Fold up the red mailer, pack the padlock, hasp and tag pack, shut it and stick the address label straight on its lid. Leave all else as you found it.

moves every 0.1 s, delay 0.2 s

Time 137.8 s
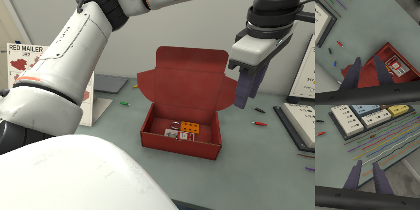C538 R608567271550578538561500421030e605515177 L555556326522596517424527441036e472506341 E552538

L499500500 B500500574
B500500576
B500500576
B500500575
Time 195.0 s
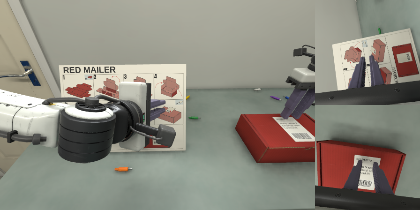C536 R618587348500600500600500501030e614524274 L503565337538545581496588453012e403523291 E500536

R499512503
R500504502
R500493502
R500483499
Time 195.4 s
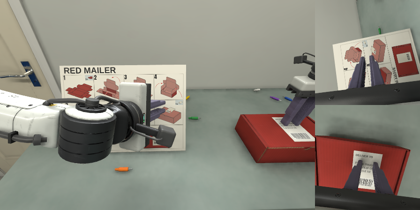C536 R618591346500600501600500501029e618525271 L503565338538545581496588453012e403524291 E500536

R499488487
R500503477
R502515485
R501518499
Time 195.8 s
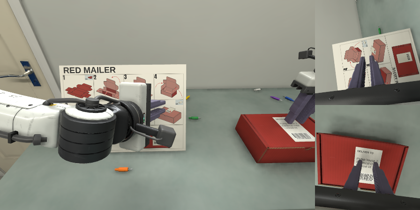C536 R618587342500600500600500501030e619524268 L503565337538545581496588453012e403524291 E500536

R499512503
R499504502e498497502
R500493501
R500483499
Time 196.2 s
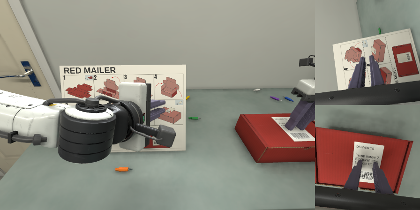C536 R618592341500600501600500501029e622526265 L503565338538545581496588453012e403524291 E500536

R500488487
R501503477
R501515485
R500518499
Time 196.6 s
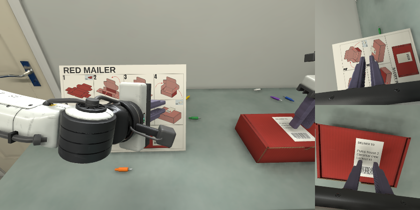C536 R618588337500600500600500501030e623524263 L503565337538545581496588453012e403524291 E500536

R499511503
R500504502
R500493501
R500483499
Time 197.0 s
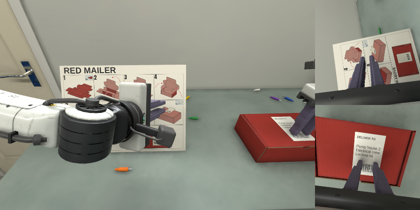C536 R618592335500600501600500501029e625526260 L503565338538545581496588453012e403524291 E500536

R500488487
R500503477e511501479
R501515485
R500518499
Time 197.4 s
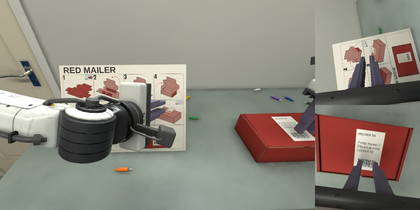C536 R618588331500600500600500501030e626526258 L503565337538545581496588453012e403524291 E500536

R500511503
hold
hold
hold
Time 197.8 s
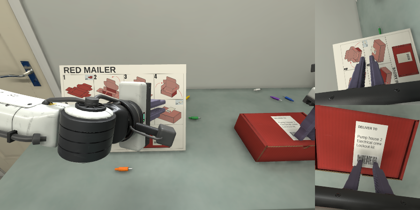C536 R618592330500600501600500501029e628526255 L503564338538545581496588453012e403523291 E500536

hold
R501486499 L501500501500500500538
R500468496499500500531
R497463484
R495470470
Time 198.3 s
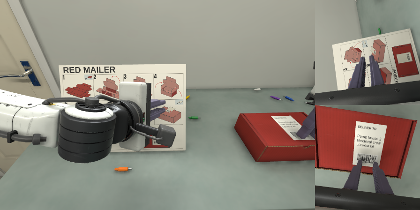C536 R618587329500600500600500501030e628526254 L503565337538545581496588453015e403523290 E500536

R495477462
R494480459
R493480458
R494481461
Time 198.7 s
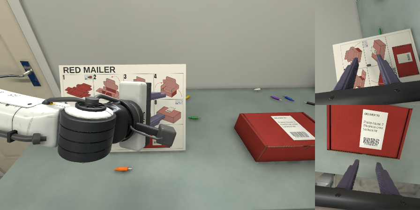C536 R616575316500600501600500501057e631526246 L503564337538545581496588453050e403523291 E500536

R496489475
hold
R500500499
hold
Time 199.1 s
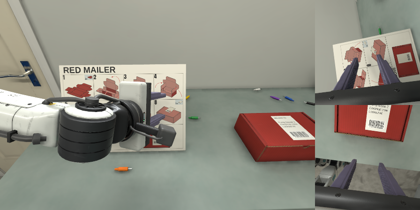C536 R614568303500600501600500501060e634530236 L503564338538545581496588453050e403523291 E500536

R500500500
hold
L500501500
hold
hold
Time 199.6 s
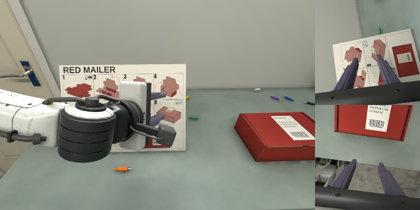C536 R614568302500600500600500501060e634530236 L503564337538545581496588453050e403523291 E500536

hold
hold
hold
hold
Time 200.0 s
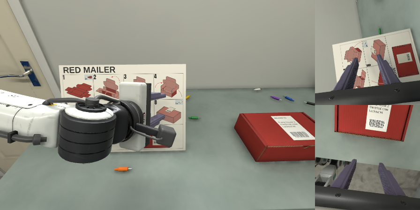C536 R614568303500600500600500501060e634530236 L503565337538545581496588453050e403524291 E500536

hold
hold
hold
hold
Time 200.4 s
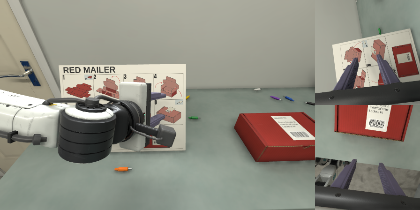C536 R614568303500600500600500501060e634530236 L503565337538545581496588453050e403524291 E500536

done
